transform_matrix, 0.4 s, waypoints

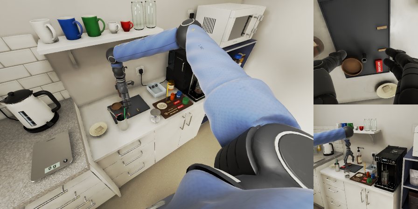R 853 -260 97, -3 0 -100, -97 23 3, 99, tips 0 -62 177, 15 59 178, -15 60 178. Base. Head -34 44. Camera 126 -53 745, 59 -41 -69, -57 -82 0
matrix: -0.233 -0.972 -0.032 0.853 -0.972 0.233 0.001 -0.260 0.006 0.032 -0.999 0.097; gripper: 0.099; thumb: 0.000 -0.062 0.177; index: 0.015 0.059 0.178; middle: -0.015 0.060 0.178
base: 0.000 0.000 0.000
head: -0.601 0.760

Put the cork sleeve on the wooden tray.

matrix: -0.284 -0.959 -0.007 0.922 -0.959 0.284 -0.002 -0.182 0.004 0.007 -1.000 0.065; thumb: 0.000 -0.061 0.177; index: 0.015 0.060 0.178
head: -0.600 0.759
